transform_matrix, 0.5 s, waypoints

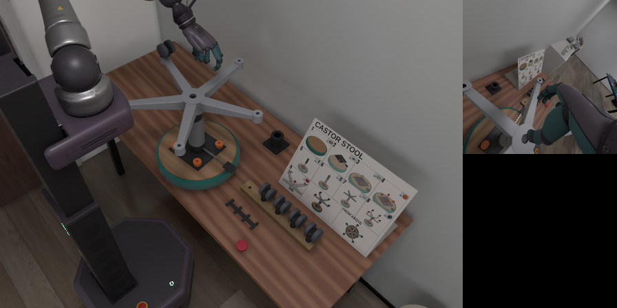R 471 -8 481, 1 1 -100, 25 -97 -1, 65, tips 15 6 124, 24 87 125, 7 87 125, -10 40 66, -21 39 60. Base. Camera -189 -859 1307, 43 47 -77, 75 -67 1
matrix: 0.969 0.246 0.010 0.471 0.246 -0.969 0.011 -0.008 0.012 -0.008 -1.000 0.481; gripper: 0.065; thumb: 0.015 0.006 0.124; index: 0.024 0.087 0.125; middle: 0.007 0.087 0.125; ring: -0.010 0.040 0.066; little: -0.021 0.039 0.060
base: 0.000 0.000 0.000

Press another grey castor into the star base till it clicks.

matrix: 0.640 0.768 0.000 0.475 0.768 -0.640 0.006 -0.205 0.005 -0.004 -1.000 0.438; thumb: 0.015 0.007 0.124; index: 0.024 0.086 0.125; ring: -0.010 0.041 0.066
